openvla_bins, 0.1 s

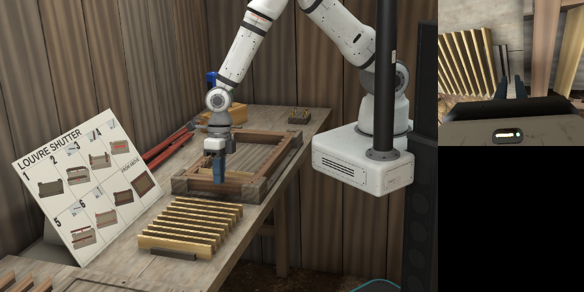R 0 93 1660, 0 98 19, 38 -17 91, 16. Base. Camera 769, -7 -93 -36

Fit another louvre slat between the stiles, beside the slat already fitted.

124 134 118 138 129 126 36 128 128 128
